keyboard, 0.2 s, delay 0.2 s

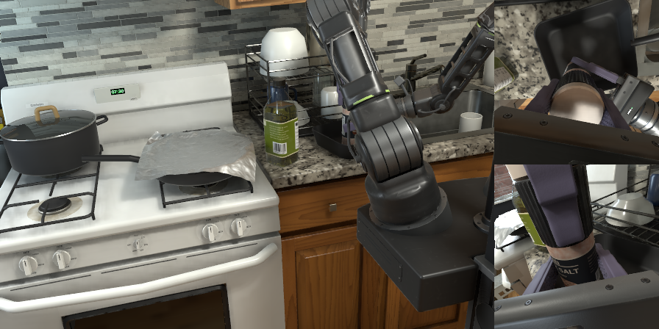R 269 490 1358, -92 30 24, 25 0 97, 59. L 280 415 1353, 0 100 0, 100 0 -6, 61. Camera 581, -3 41 91, 100 7 0

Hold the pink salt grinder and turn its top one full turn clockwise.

R> z29 L> z27
